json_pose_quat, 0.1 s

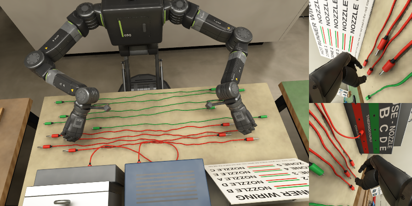R 577 -308 69, -1 -64 -76, 100 -1 0, 9, tips 15 29 124, 16 63 125, 6 43 74, -10 40 66, -21 39 60. L 589 490 49, 1 64 -76, -100 1 -1, 14, tips 15 -26 125, 15 -68 126, 6 -43 74, -10 -40 66, -22 -39 60. Base. Camera 881 63 887, -47 1 -88, 6 100 -2
{"right": {"position": [0.577, -0.308, 0.069], "rotation": [0.241, 0.668, 0.660, -0.245], "gripper": 0.009, "thumb": [0.015, 0.029, 0.124], "index": [0.016, 0.063, 0.125], "middle": [0.006, 0.043, 0.074], "ring": [-0.010, 0.040, 0.066], "little": [-0.021, 0.039, 0.060]}, "left": {"position": [0.589, 0.490, 0.049], "rotation": [0.246, -0.661, 0.667, 0.239], "gripper": 0.014, "thumb": [0.015, -0.026, 0.125], "index": [0.015, -0.068, 0.126], "middle": [0.006, -0.043, 0.074], "ring": [-0.010, -0.040, 0.066], "little": [-0.022, -0.039, 0.060]}, "base": [0.000, 0.000, 0.000]}

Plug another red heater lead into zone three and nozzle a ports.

{"right": {"position": [0.578, -0.311, 0.039], "rotation": [0.258, 0.659, 0.655, -0.264], "gripper": 0.000, "thumb": [0.016, 0.039, 0.121], "index": [0.017, 0.054, 0.122], "middle": [0.006, 0.044, 0.073], "ring": [-0.010, 0.040, 0.065], "little": [-0.021, 0.039, 0.058]}, "left": {"position": [0.590, 0.492, 0.032], "rotation": [0.266, -0.650, 0.663, 0.259], "thumb": [0.016, -0.026, 0.125], "middle": [0.006, -0.043, 0.075], "little": [-0.021, -0.039, 0.060]}}
